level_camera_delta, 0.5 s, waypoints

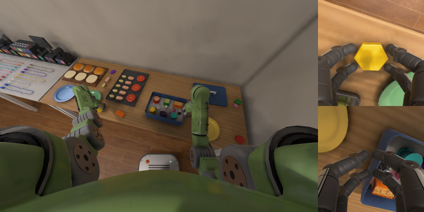R 212 696 328, 0 100 0, -100 0 -10, 3, tips 18 -10 146, 18 9 146, -18 9 146, -18 -9 146. L -507 805 425, 0 100 0, -100 0 -2, 46, tips 19 31 147, 18 -31 146, -18 -31 147, -18 31 147. Base. Head 0 60. Camera 820, 0 87 49, 100 0 0

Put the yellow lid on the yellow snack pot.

R500500500500500500501t500500500i500500500m500500500r500500500 L500500500500500500473t500487497i500517497m500517497r500484497
